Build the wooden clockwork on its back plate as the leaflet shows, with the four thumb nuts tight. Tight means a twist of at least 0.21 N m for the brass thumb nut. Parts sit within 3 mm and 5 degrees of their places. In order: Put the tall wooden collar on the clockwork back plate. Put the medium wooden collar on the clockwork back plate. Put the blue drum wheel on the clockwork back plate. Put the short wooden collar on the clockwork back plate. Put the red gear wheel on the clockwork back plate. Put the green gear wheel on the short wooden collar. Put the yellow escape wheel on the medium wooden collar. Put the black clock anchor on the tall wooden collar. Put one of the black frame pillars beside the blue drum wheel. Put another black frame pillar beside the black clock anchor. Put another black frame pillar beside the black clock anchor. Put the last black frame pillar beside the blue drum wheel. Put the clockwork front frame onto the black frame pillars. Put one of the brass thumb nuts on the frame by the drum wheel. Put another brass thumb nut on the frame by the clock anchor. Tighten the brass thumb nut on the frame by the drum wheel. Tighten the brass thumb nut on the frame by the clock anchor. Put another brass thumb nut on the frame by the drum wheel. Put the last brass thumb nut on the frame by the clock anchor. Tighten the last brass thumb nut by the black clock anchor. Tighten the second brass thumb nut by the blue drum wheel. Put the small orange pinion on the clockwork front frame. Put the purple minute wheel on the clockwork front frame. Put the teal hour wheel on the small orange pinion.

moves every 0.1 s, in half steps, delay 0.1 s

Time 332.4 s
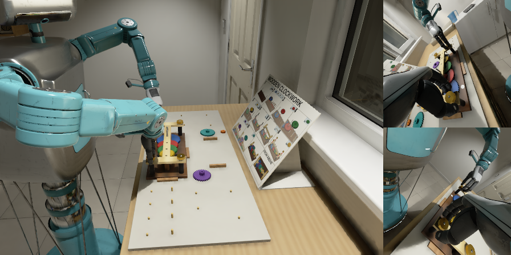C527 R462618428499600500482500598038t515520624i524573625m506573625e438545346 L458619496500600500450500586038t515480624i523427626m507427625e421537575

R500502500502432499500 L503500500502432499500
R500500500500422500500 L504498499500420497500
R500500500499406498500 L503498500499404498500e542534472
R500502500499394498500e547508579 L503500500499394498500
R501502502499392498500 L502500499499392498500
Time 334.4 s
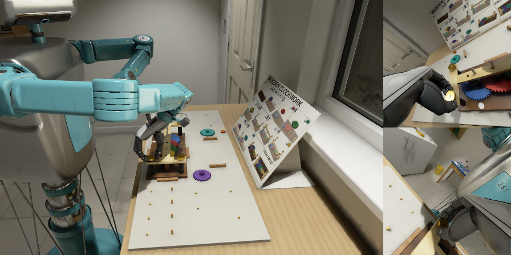C527 R462619428500600500402500480023t515527625i524564626m506565626e456550378 L459619496500600500415500448022t515473624i524436626m507436626e442553552

R502500499500552500500t501512498i499496499m500495498e490496465 L500500500500552500500t500492498i499508499m499505498e475480540
R500500500500578500500t501515496i498494498m500492498 L500500500500576500500t501486496i499511498m499508497
R500500500500592500500t501511497i499495498m500494498 L498500501500592500500t501485496m499508497e437476580
R500500500500596500500t502512497i499494498m500493498 L498500501500598500500t500484495m500508497
R500500500500598500500t502513496m500493497e462492424 L498500501500598500500i498509497e427476567
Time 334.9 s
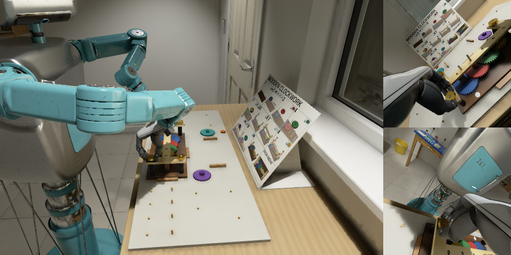C527 R462619428500600499413500550020t515529624i524563625m506565626e450550362 L459619496500600501401500517019t516471624i524439626m506437625e429547569

R500500500500598500500t502514496i498493498m500492497 L498500501500598500500t500485496
R500500500500590500500t502515496e457482437 L498502501498592501500e463462527
R500500500502580499500 L498502501498580501500
R502500499502572499500 L498500501500572503500
R502498499501558502500 L498500501500560503500
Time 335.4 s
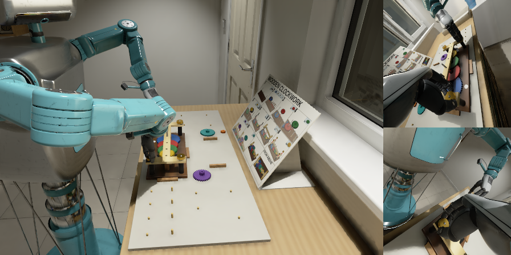C527 R462619428500600499476500597019t515530624i524564625m507564625e440546347 L458619495500600501444500583018t515471624i524439626m506437625e421535574

R500498500501544502500e485476486 L504500502500544500500e517450468
R500500500500538500500 L504500502500538497500
R500500500500538500500 L504500502500538497500e497546520
R500500500500538500500 L503500500500538500500
R500500500498542501500e494476499 L501500502501542502500e498566518
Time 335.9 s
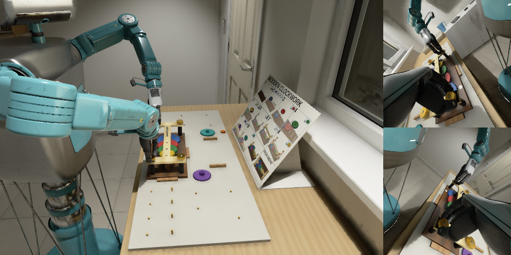C527 R462619428499600500511500599019t515530624i524564625m507565625e437540345 L459619496501600500476500597019t516472624i524439626m506437625e423533572

R499500498498548501500e490502490 L501500502500550500500e506570508
R499500498500552500500 L501500502500554500500
R499500498500556500500 L500500500500556500500
R500500500498568501500 L500500500500568500500t499485495
R502500499500580500500i499492497m499491496 L501500502500580500500
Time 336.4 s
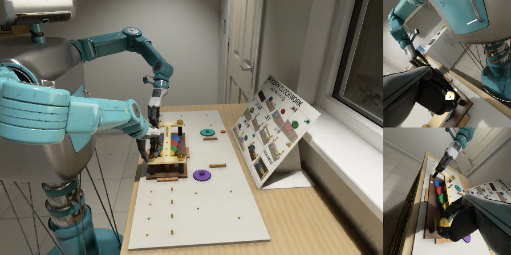C527 R462619428499600500561501579019t515530624i524564626m507565625e435544342 L458619496500600500531500595019t516472624i524439626m506437625e428548571

R502500499500590500500 L502500499502588499500e550514447
R502500499500596500500 L502500499502594499500
R502500499500598500500e557524570 L502500499502596499500e554502427
R502498499500598500500 L502500499502598499500
R502498499500598500500 L502498499502598499500e542496428
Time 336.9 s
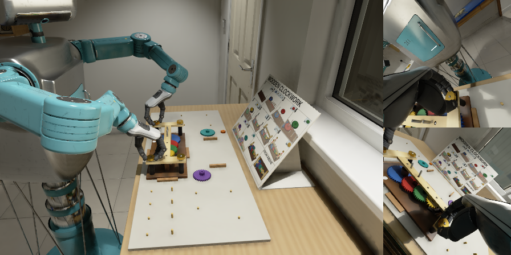C527 R462619428499600501599501513019t515530624i524563625m506564625e443551351 L459619496500600499589500546019t515472624i524439626m506437625e439551558

R502500499498598501500e547512597 L500498497502596499500e536486430
R500498500497570500500e534490574 L500498497502568499500
R499498498499530498500 L502498499502530499500
hold
hold
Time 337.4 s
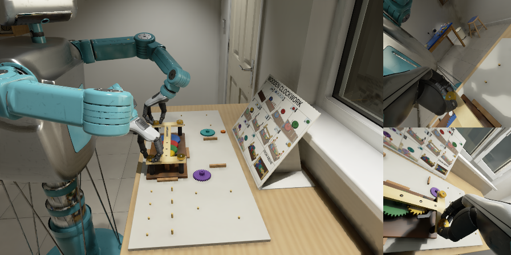C527 R462619428500600502590501456019t515530624i524563625m506564625e454553370 L458619496499600500599501489019t516472624i524439626m506437625e446550544

R500498500498496501500t501513496i499494499m500493498 L502500499500496497500t499486496i499508498m500506498
R500498500498490501500t500506498i499497499m500497499 L502498499499490498500t499494499i499503499m500503499
R502498499500478500500t500499500i500500499m500500499 L502498499499478498500t500501500i499500500m500500499
R502496499502464499500i500501500m500501500 L502498499500462497500i500499500m500499500e491494521
R500496500502434499500t500499500i500502500m500502500 L500498500502432499500t501502500i500499500m500499500
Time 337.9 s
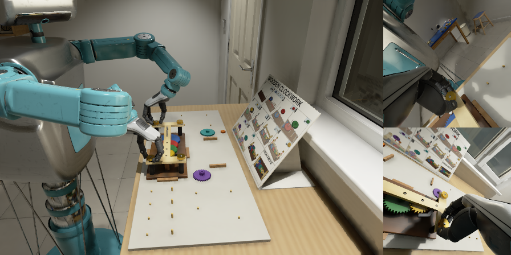C527 R462619428499600501594501467022t516528625i524564625m506565625e453553368 L459619496500600499600500501021t515473624i524438626m507436625e445550546

R499498498500406500500t499499500i500503500m500502500e453472413 L500498500500406500500t500502500i500498500m500499500e463496568
R499500498500394500500t499497500i500504500m500504500 L500500500500394500500t500504500i500497500m500497500
R499500498500392500500t499493499i500507500m500506500e434474412 L502500499500392500500t500507500i500489499m500492499e446492578
R499502498500396500500 L500500500499396498500t500505500m500493500
R500500500503402500500t500497499m501503500e460462462 L500500503499404498500t500502500i500494499e441486565
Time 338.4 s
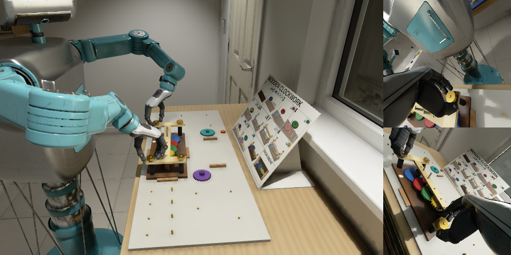C527 R462619428499600499581502559035t515521624i524571625m506571625e438545345 L459618496501600501555499584036t515480624i524428625m507428625e433548566

R500498500503418500500t500499500m501502500 L498500501498420501500
R501498502503440500500e497448510 L500500500497442500500i500501500e475494520
R501500502503454500500 L500500500497454500500e474482521
R502500499501458502500t500501500e511444532 L501500502500456500500
R502498499500458500500e508476519 L498500501500456500500
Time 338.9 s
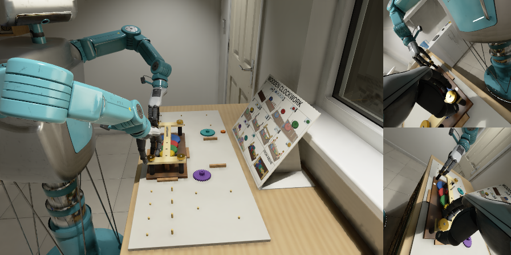C527 R462618428499600500535500594038t515520624i524572625m507573625e437531348 L459618496501600500500500600037t515480624i524427625m507427625e424543574

R504500499499456498500 L498502501500456500500
R502502499500452500500e504560482 L500500500500452500500
R498500501500448500500e503574480 L500500500500450500500e493464497
R497500500500448500500 L498498497500452500500e490494507
R500500500500446500500 L497500500500448500500
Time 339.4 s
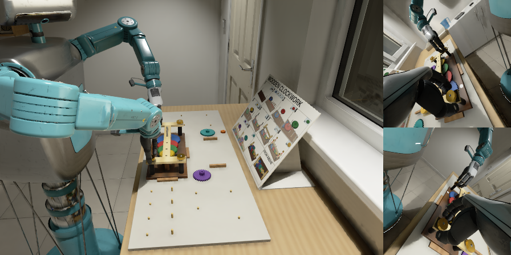C527 R462618428499600500496500600037t515521624i524572625m507573625e438541346 L459619496501600501462500592037t515479624i524427625m507427625e421536574

R501500502502440499500 L501502502500438500500
R500500500502434499500 L503500500500432500500
R499500498500428500500 L503498500499426498500
R500500500500412500500 L503498500499412498500
R501502502500398500500e547510579 L502500499499398498500e559532455
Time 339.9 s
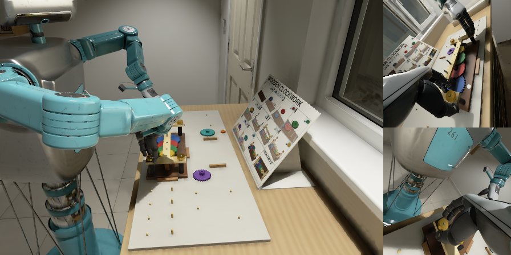C527 R462618428500600500439500579037t515521624i524572625m507573625e444549352 L458619496500600501415499553037t515479624i524427625m507427625e420545577

R501502502499392498500 L502500499499392498500
R502500499499392498500e539498588 L502500499500390500500e582524412
R500500500499392498500 L499500498500390500500
R500500500499404498500e522484572 L499500498502404499500e562504409
R500502500499444498500 L497502500503446500500
